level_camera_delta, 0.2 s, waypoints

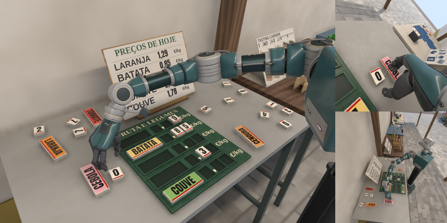R -171 597 564, 1 100 0, -47 0 -88, 54, tips 15 13 125, 24 81 125, 6 81 126, -10 40 66, -21 39 60. Base. Camera 1536, 2 58 82, 100 -3 0

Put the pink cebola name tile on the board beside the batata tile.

R468504472500534501501t500500500i500499500m500500500r500500500l500500500 B500500500
